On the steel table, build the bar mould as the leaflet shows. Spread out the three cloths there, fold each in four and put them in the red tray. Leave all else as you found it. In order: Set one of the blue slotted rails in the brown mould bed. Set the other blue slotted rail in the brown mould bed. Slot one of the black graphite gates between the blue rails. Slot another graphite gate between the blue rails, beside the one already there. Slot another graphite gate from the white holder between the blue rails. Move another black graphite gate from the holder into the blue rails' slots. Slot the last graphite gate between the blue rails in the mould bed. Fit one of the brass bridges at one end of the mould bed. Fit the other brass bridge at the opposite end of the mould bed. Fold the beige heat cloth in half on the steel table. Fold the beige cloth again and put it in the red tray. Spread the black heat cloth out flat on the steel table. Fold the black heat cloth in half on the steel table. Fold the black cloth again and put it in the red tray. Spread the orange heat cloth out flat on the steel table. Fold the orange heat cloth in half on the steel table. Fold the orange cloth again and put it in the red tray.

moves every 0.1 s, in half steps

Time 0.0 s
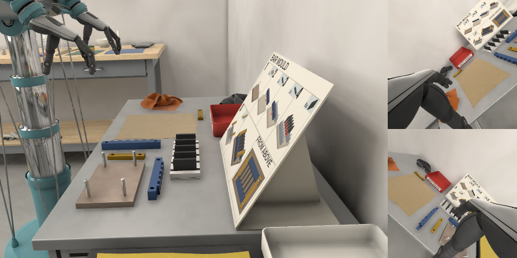C519 R414530465500600500600500503096t515488623i521606624m504606625e321464451 L411528550500600500400500498096t515512623i521394624m504394625e355485616

hold
R500498500
Re499506496 Le500510500
R500500500e498510494 Le502516499
R500502500e499512496
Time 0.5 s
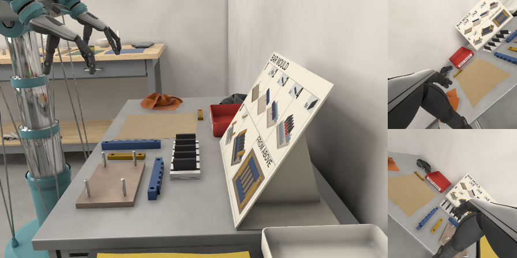C519 R414530465500600500600500503096t515488623i521606624m504606625e321465450 L411529550500600500400500498096t515512623i521394624m504394625e355486616

hold
hold
hold
hold
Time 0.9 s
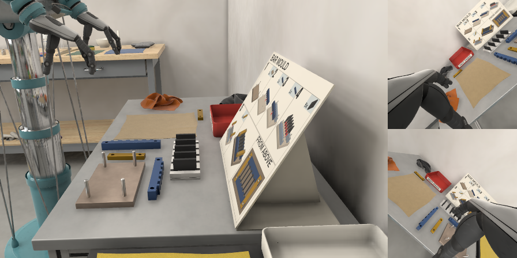C519 R414530465500600500600500503096t515488623i521606624m504606625e321465450 L411528550500600500400500498096t515512623i521394624m504394625e355487616

R502500499500498500500t500502501i500498501m500497500 L501500502500504500500t500498501i500502501m500503500
R505500497500494500500t500508501i500492501m500492500 L504500507500510500500t500492501i500508501m500508500
R509500495500490500500t500511501i500489501m500488500 L507500512500518500500t500489501i500511501m500512500
R513498494500486500500t500512500i500487500m500488500 L511500518500524500500t500488500i500513500m500512500
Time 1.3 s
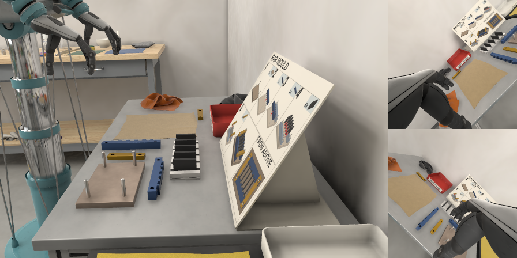C519 R415530465500600500600500508084t515497624i521596626m504597625e322464448 L412528552500600500400500507084t515503624i521404626m504404625e356487619

R516498491500484500500t500512500i500489500m500488500 L514500521500528500500t500488500i500511500m500512500
R518498491500482500500t500512500i500489500m500488500 L515500525500532500500t500488500i500511500m500512500
R518500491500480500500t500512500i500489500m500488500 L515500525500534500500t500494500i500503500m500502500
R519498493500480500500t500509500i500495500m500498500 L515500525500534500500t500485500i500509500m500505500
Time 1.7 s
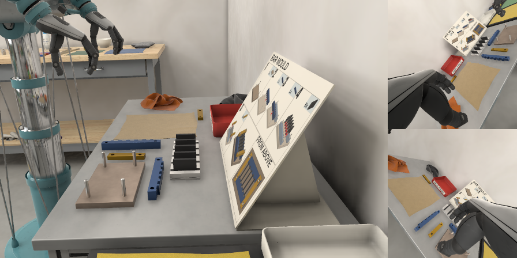C519 R419529463500600500598500521055t515512624i521581625m504582625e329459441 L415528557500600500405500530062t515491624i521415626m504414625e360485630

R521498492500482500500t500501500i500499500m500499500 L515500525500534500500t500497500i500503500
R518498491500482500500t500501500i500498500m500499500 L515500525498534501500t500492500i500506500m500505500
R518498491502480499500t501511499i500491499m500493499 L515498525498534501500t500504500i500499500m500502500
R518498491502480499500t500501500i500498500m500498500 L515500525501534502500t500503500
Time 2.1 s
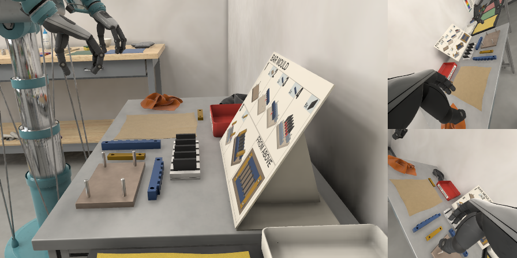C519 R423529461500600500594500535044t516518624i521576625m504579625e336453434 L418528562500600500415500553052t515485625i521420626m504418625e366481641

R518498491500480500500t500504500i500497500m500498500 L514500523501534502500
R518498491500480500500t499495500i500504500m500501500 L514500523500534500500
R518498491500482500500 L513500525500534500500e537464544
R520498490500482500500t500497500 L513500525500534500500
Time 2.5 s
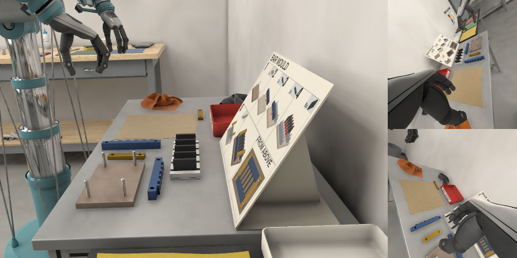C519 R427529459500600500588500548049t515515624i521579625m504580625e344449431 L421528567500600500431500572055t515488624i521418626m504418625e373475649

R518498491500480500500 L515500525498534501500
R518500491500480500500 L515500525499534502500
R518500491500480500500 L515500525501534502500
R518498491500480500500 L515500525500534500500
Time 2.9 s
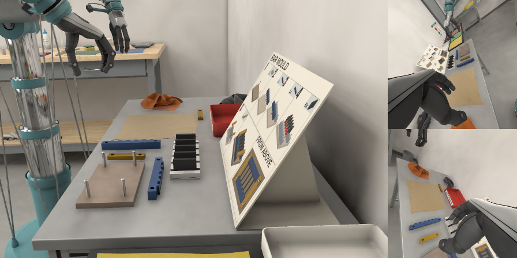C519 R431528457500600500580500560050t515514624i521580625m504580625e349449431 L424528572500600500451500587055t515488624i521418626m504418625e380467656

R518498491500480500500 L515500525500534500500
R519500493500482500500 L515498525500534500500
R519498493500482500500 L515500525501534502500
R518498491500480500500 L513500524501534502500
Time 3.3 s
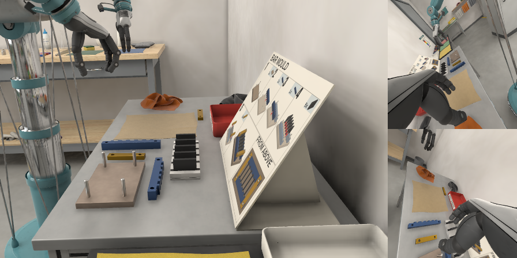C519 R435528456500600500571500571050t515514624i521580625m504580625e354452433 L428528578500600500474500597055t515488624i521418626m504418625e387459659

R516500491500482500500 L512498522500532500500
R515500494500484500500 L511498520500528500500
R511498495500488500500 L508500514500522500500
R507498496500494500500 L504500507498514501500
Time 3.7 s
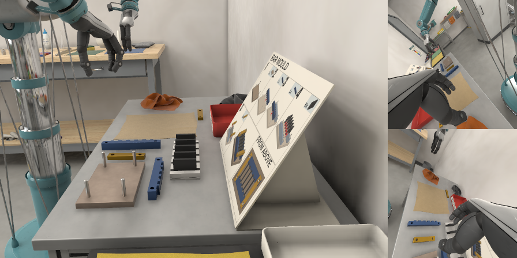C519 R438528454500600500563500578050t515514624i521580625m504580625e359454435 L430528581500600500492500600055t515488624i521418626m504418625e390456659

R501500498500498500500 L503500503
R500500500 L501500502500502500500
hold
hold
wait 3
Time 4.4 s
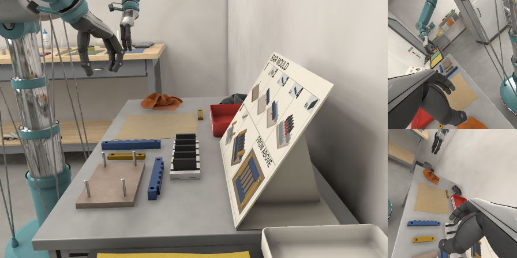C519 R438528454500600500563500578050t515514624i521580625m504580625e359455435 L430528582500600500494500600055t515488624i521418626m504418625e390456659

Re498504494 L500498500e505502503
Re497506490 Le506508507
R500498500e497510488 Le505514509
Re495510489 Le505516509
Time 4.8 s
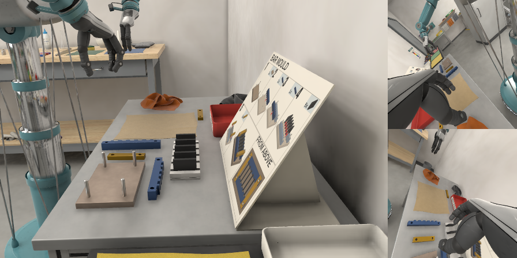C519 R438528454500600500563500578050t515514624i521580625m504580625e359456434 L430528582500600500494500600055t515488624i521418626m504418625e391457660

Re496512486 Le505518509
Re496512486 Le505520509
Re496514485 Le505522509
Re496514485 L502498499e505524511
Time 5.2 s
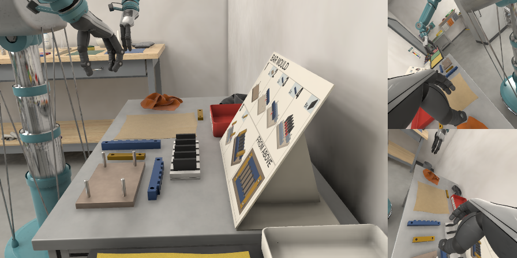C519 R438528454500600500563500578050t515514624i521580625m504580625e358458431 L430528582500600500494500600055t515488624i521418626m504418625e392462663

Re496514485 Le507526511
Re498514484 Le507526511
Re498514486 Le507526511
Re498512486 Le506526509
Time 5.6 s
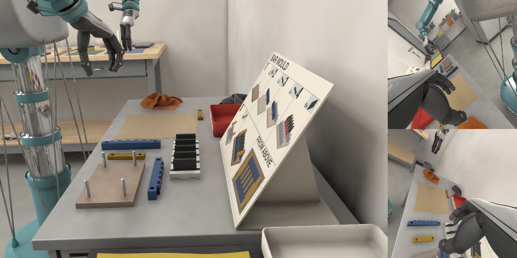C519 R438528454500600500563500578050t515514624i521580625m504580625e357461428 L430528582500600500494500600055t515488624i521418626m504418625e393467665

Re499510488 L500500500e506526509
Re499510488 Le506526507
Re499508490 Le508526506
Re501506489 Le508524506
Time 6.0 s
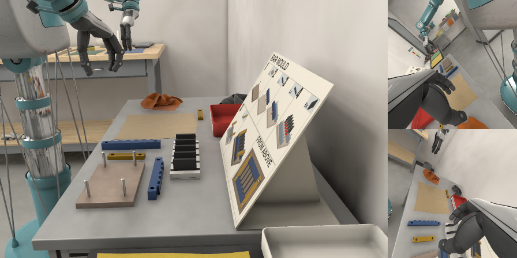C519 R438528454500600500563500578050t515514624i521580625m504580625e357463425 L430528582500600500494500600055t515488624i521418626m504418625e394473667

Re502504491 Le508522506
Re500504494 Le507518504
R499502498e501502496 L500502500e505514503
Re501500496 Le504512501
